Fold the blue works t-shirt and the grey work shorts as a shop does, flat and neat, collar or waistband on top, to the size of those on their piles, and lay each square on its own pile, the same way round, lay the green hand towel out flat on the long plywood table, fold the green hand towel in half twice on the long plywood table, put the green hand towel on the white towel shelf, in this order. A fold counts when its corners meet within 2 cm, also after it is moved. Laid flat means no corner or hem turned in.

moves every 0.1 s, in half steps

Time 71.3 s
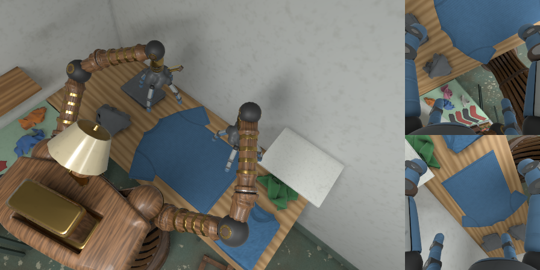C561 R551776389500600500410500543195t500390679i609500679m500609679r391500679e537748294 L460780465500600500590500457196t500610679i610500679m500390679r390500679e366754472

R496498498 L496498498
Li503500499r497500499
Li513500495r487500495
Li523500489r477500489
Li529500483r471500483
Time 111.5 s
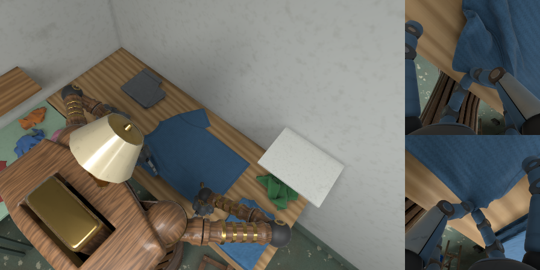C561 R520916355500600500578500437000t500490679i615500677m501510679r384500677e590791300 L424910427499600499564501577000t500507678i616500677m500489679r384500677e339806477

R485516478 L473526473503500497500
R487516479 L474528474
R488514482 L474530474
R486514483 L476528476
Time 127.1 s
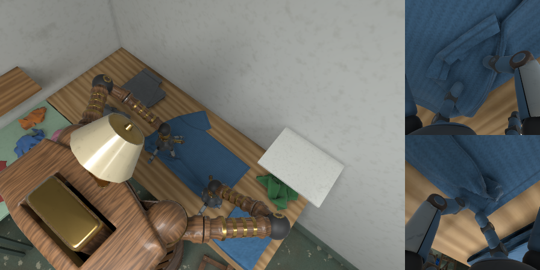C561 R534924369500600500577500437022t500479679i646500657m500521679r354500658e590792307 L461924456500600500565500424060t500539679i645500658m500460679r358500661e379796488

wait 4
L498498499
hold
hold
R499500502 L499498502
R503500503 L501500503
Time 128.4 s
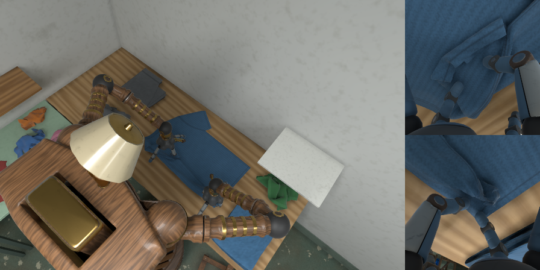C561 R536924372500600500577500437021t500480679i646500657m500521679r354500658e590791309 L462924458500600500565500424060t500539679i645500658m500460679r358500661e380796488

R514498517 L513498519
R514500517 L513500519
R513500515 L513500519
R515500515 L515498520
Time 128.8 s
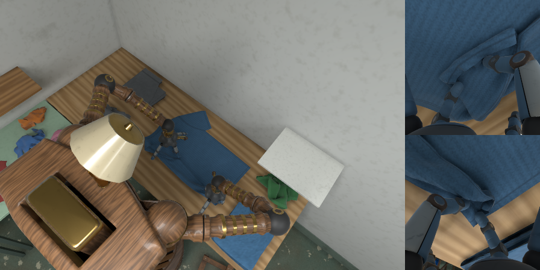C561 R539924376500600500577500437021t500480679i646500657m500521679r354500658e590790311 L466925463500600500565500424060t500539679i645500658m500460679r358500661e383796489

R515500515 L515498520
R513498515 L513498519
R514498513 L514498517
R514498513 L514498517
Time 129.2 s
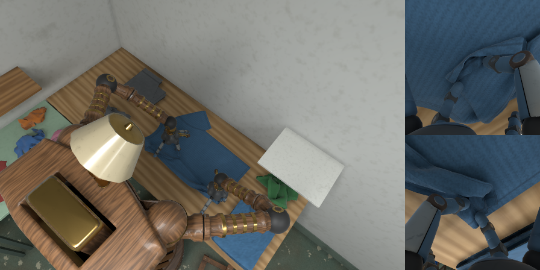C561 R543924380500600500577500437021t500480679i646500657m500521679r354500658e590789313 L469924468500600500565500424060t500539679i645500658m500460679r358500661e385796489

R513500510 L511498514
R510500507 L508498512
R505498502 L505498509
R502498501 L502500505
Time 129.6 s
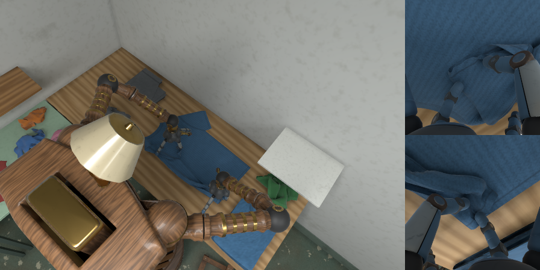C561 R545925382500600500577500437022t500479679i646500657m500521679r354500658e590789314 L472924471500600500565500424060t500539679i645500658m500460679r358500661e386795489

hold
hold
hold
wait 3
R497498497 L502498501
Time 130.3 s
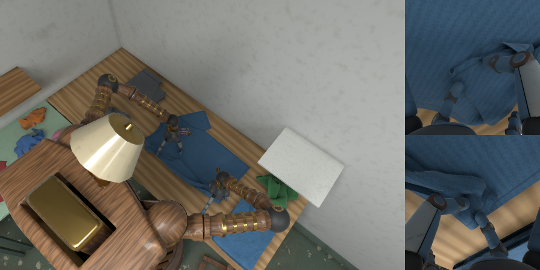C561 R545925382500600500577500437022t500479679i646500657m500521679r354500658e590789314 L472924471500600500565500424060t500539679i645500658m500460679r358500661e386796489

R494498493 L505498504
R491500490 L508498508
R487500485 L512500512
R481498479 L517500516
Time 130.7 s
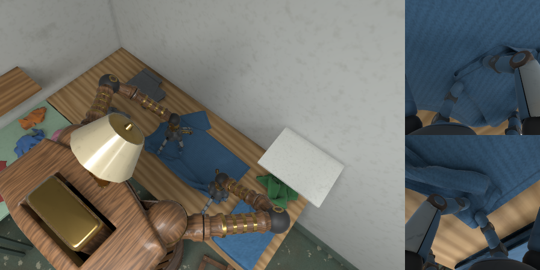C561 R543925379500600500577500437022t500479679i646500657m500521679r354500658e590789312 L474925474500600500565500424060t500539679i645500658m500460679r358500661e388796489

R480498476 L521498518
R479498478 L522498519
R481500479 L520498520
R481500479 L518496519
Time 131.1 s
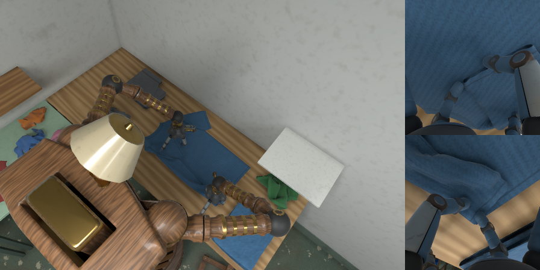C561 R539925374500600500577500437022t500479679i646500657m500521679r354500658e590790310 L479924478500600500565500424060t500539679i645500658m500460679r358500661e392796488

R484498482 L518492519
R486498483 L519484517
R485498485 L517478516
R488498488 L513478515
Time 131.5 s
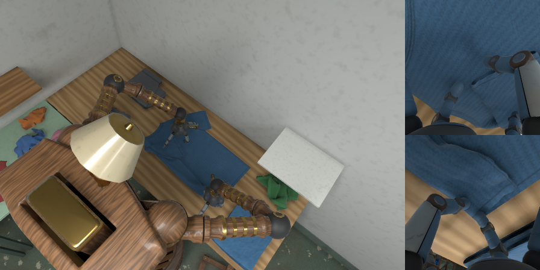C561 R537924371500600500577500437022t500479679i646500657m500521679r354500658e590791308 L483921483500600500565500424060t500539679i645500658m500460679r358500661e394795488

R493498490 L509482508
R494498493 L507488505
L504492502
hold
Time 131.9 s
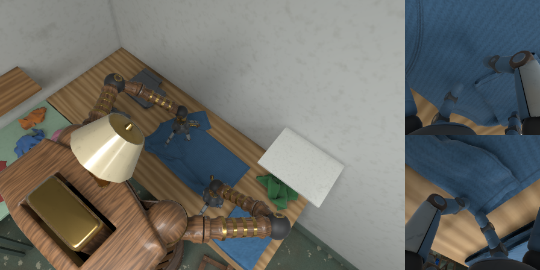C561 R536924370500600500577500437022t500479679i646500657m500521679r354500658e590791307 L485919484500600500565500424060t500539679i645500658m500460679r358500661e395794488

hold
L498498499
hold
Lt500497500m500502500r496500496
L495498498500498500500t500492500m500508500
R497498497 L489496495500494500500t500488500m500512500
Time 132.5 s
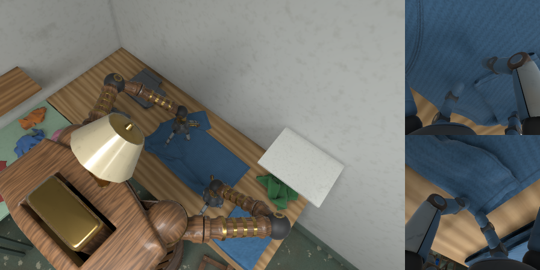C561 R536924370500600500577500437022t500479679i646500657m500521679r354500658e590791307 L484919483500600500566500425050t500534679i645500658m500465679r358500661e395794488

R493498495 L482494492500486500500t500488500m500512500r496500496
R494500493 L474494491500480500500m500509500
R492500492 L466494487500474500500t500492497i498500502m500512495r497500497
R492498492 L462492483500468500500t500498500i501500500m500502500r495500496
